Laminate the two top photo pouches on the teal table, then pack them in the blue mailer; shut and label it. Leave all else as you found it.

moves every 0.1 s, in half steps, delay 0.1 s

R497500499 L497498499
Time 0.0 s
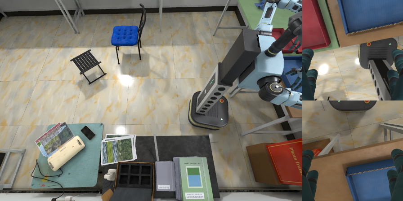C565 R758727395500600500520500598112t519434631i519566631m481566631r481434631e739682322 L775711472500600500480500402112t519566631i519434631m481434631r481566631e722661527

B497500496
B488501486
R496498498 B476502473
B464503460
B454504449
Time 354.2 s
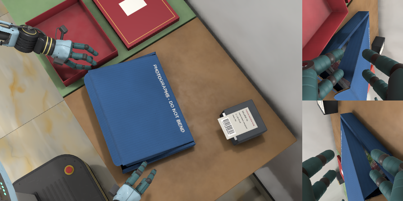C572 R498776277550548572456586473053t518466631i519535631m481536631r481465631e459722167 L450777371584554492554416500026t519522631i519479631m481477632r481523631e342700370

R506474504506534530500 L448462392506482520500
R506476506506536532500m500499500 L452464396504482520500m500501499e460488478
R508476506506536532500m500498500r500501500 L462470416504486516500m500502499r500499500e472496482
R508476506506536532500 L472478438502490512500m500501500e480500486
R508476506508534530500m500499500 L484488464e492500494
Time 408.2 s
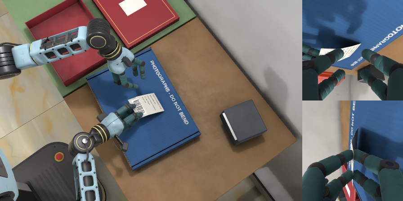C572 R490781328570542558468591473000t519495630i519505630m481505630r481495630e463746221 L490770353544585470556500583025t519521631i519479631m481480631r481520631e393740354

R482528494486500516500 L518510482
R484528494486500518500 L536522466
R486526494486500516500 L556534450
R490522494488500514500 L564542442
R492516496490500512500 L562544442
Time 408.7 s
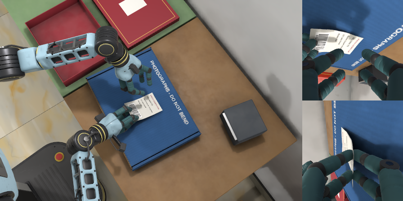C572 R487787327565555553458584465000t519495630i519505630m481505630r481495630e462747223 L499775346544585470556501583025t519521631i519479631m481480631r481520631e399737350

R494510498 L548544450
L532542462
R496500500498500502500 L518538472
L510536478
L506530482
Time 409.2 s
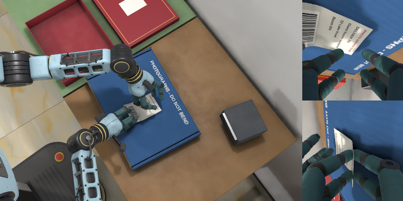C572 R486789327562559552455581463000t519495630i519505630m481505630r481495630e463747223 L506784338544585470556500583025t519521631i519479631m481480631r481520631e406733345

L504522488
L502514492
hold
hold
hold
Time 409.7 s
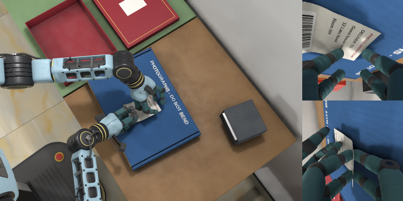C572 R487789327562559551455581462000t519495630i519505630m481505630r481495630e463747223 L507787337544585470556500583025t519521631i519479631m481480631r481520631e407733344

hold
hold
hold
L496496498
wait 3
L496500500
L494500498
Rt501519489i499467475m499470478r499532476 L492502496
